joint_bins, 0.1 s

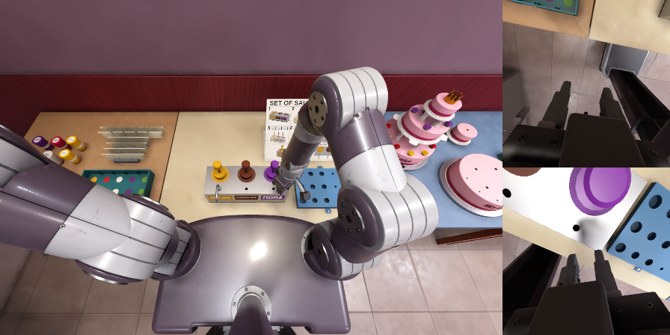R joints -15 10 49 115 3 6 -26, 294 -122 168, 0 0 -100, 62 -78 -1, 25. L joints 71 -11 30 125 0 37 -71, 139 416 320, 0 -1 -100, 1 -100 1, 45. Torso joints 844. Base. Head 0 62. Camera 5 1 881, 47 0 -88, 0 -100 0

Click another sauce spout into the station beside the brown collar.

147 129 128 128 125 127 100 69 128 128 128 128 128 128 128 122 128 128 128 128 128 128
